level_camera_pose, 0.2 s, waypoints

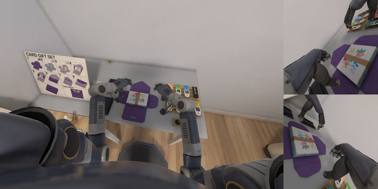R 117 569 367, -9 92 38, -53 -37 77, 60, tips 15 9 124, 21 84 125, 4 85 125, -12 86 121, -27 87 109. L -107 571 406, 14 96 23, -62 27 -74, 81, tips 15 1 125, 21 -93 126, 4 -96 125, -13 -96 122, -27 -94 108. Base. Head 10 57. Camera 644, 0 84 54, 100 0 0
R529642342491592538447463577060t500500500i500500500m500500500r500500500l500500500 L473643352514596523438527426081t500500500i500500500m500500500r500500500l500500500 B500500500 E500500

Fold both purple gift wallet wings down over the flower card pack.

R528645342491592538448463577060 L465644354519593531427535441069t500494500i500504499m500506500r500508500l500504502 B500500499 E499499
